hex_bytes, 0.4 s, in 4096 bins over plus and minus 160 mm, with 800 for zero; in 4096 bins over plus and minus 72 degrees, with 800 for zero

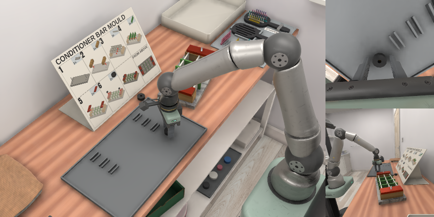R 17 1031 877, 0 100 0, -32 0 95, 44. Camera 1062, 0 72 69, 100 0 0

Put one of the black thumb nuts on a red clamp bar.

801803835800800800996
